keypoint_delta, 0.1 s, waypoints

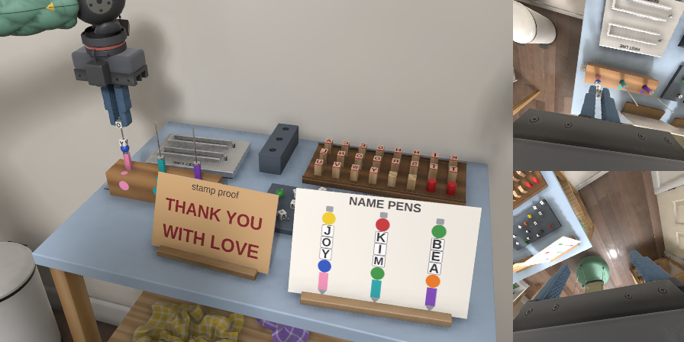R 355 225 443, 0 100 0, 85 0 -52, 110. L -250 400 812, 0 100 0, 95 -1 -32, 11. Camera 553, -2 54 84, 100 3 0

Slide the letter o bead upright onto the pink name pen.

R500500500500500500500500500 L500510499491501504511501497
